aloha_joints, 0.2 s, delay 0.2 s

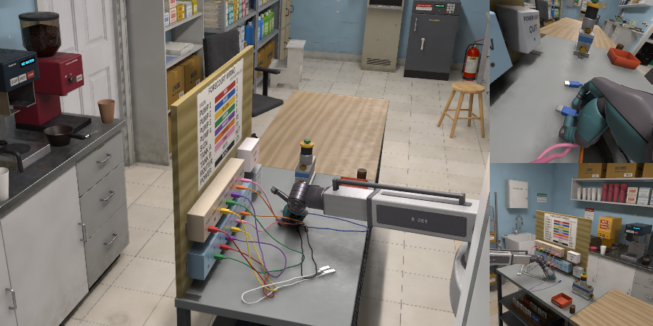R joints 18 82 129 -39 -60 106, 697 -310 0, 42 -6 -91, -21 -98 -3, 8, tips 18 29 104, 18 66 105, 6 37 87, -9 32 78, -19 32 71. Torso joints 628. Base. Camera 354 1509 1028, 24 -89 -40, -96 -27 2
[0.313, 1.423, 0.129, -0.677, -1.046, 1.853, 0.08, 0.018, 0.029, 0.104, 0.018, 0.066, 0.105, 0.006, 0.037, 0.087, -0.009, 0.032, 0.078, -0.019, 0.032, 0.071, 0.628, 0.000, 0.000, 0.000]

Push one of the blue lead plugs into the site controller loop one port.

[0.317, 1.423, 0.122, -0.659, -0.998, 1.781, 0.06, 0.018, 0.030, 0.104, 0.018, 0.065, 0.105, 0.006, 0.036, 0.087, -0.009, 0.031, 0.077, -0.018, 0.032, 0.071, 0.628, 0.000, 0.000, 0.000]
